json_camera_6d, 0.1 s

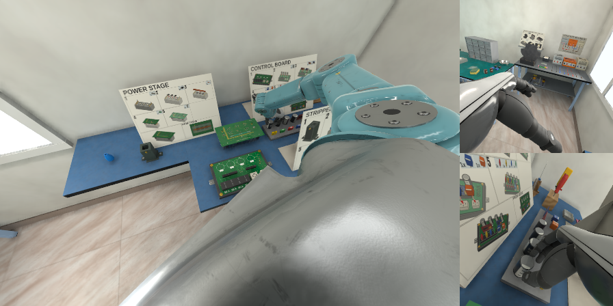R 228 -168 837, -5 37 93, 97 -20 13, 30, tips 15 23 125, 22 70 126, 4 67 125. L -478 147 219, -60 -3 80, 62 -65 44, 96, tips 15 12 123, 21 -106 124, 4 -106 125. Base. Head -44 56. Camera 1449, 0 -56 -83
{"right": {"position": [0.228, -0.168, 0.837], "rotation": [-0.235, -0.906, 0.351, 0.971, -0.202, 0.128], "gripper": 0.030, "thumb": [0.015, 0.023, 0.125], "index": [0.022, 0.070, 0.126], "middle": [0.004, 0.067, 0.125]}, "left": {"position": [-0.478, 0.147, 0.219], "rotation": [-0.507, -0.755, -0.415, 0.616, -0.655, 0.439], "gripper": 0.096, "thumb": [0.015, 0.012, 0.123], "index": [0.021, -0.106, 0.124], "middle": [0.004, -0.106, 0.125]}, "base": [0.000, 0.000, 0.000], "head": [-0.762, 0.979]}

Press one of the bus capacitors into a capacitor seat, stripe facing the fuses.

{"right": {"position": [0.221, -0.183, 0.804], "rotation": [-0.236, -0.906, 0.351, 0.971, -0.202, 0.129], "gripper": 0.030, "thumb": [0.015, 0.023, 0.125], "index": [0.022, 0.070, 0.126], "middle": [0.004, 0.068, 0.125]}, "left": {"position": [-0.478, 0.147, 0.219], "rotation": [-0.507, -0.755, -0.415, 0.616, -0.655, 0.439], "gripper": 0.096, "thumb": [0.015, 0.012, 0.123], "index": [0.021, -0.106, 0.124], "middle": [0.004, -0.106, 0.125]}, "base": [0.000, 0.000, 0.000], "head": [-0.762, 0.979]}
